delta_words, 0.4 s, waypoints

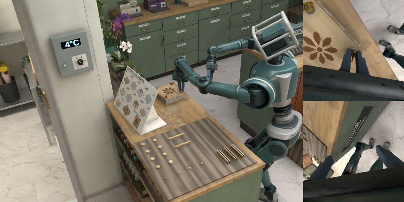R 319 1070 1891, -17 82 -55, 29 57 77, 110. L 115 1097 1843, 0 100 1, 90 1 -44, 13. Base. Camera 2034, -5 54 84, 100 9 0

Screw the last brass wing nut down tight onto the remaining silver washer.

R down 1 L down 2 near 1 cw 22 close 13 B500500500
